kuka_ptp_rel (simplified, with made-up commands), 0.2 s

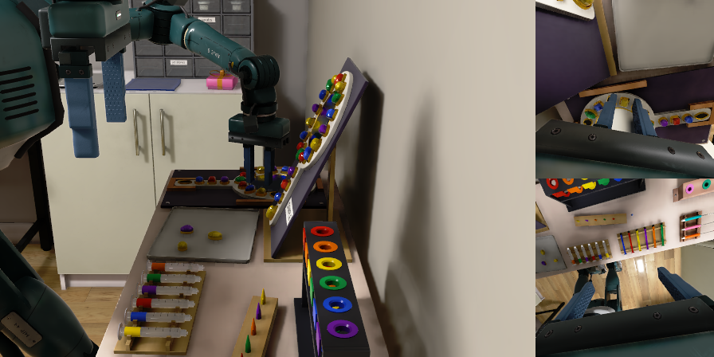R joints 136 71 -99 123 -58 110 -123, 301 -294 1122, 0 0 -100, 0 -100 0, 110. L joints 92 55 -105 103 -92 77 -64, 453 264 859, 0 0 -100, -92 40 0, 28. Torso joints 359. Base. Camera 458 -885 1290, 1 94 -35, 100 -1 1

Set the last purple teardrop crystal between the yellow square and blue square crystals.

L: PTP_REL {A1 -0.51, A2 -1.05, A3 0.28, A4 7.59, A5 -1.81, A6 0.49, A7 18.25}
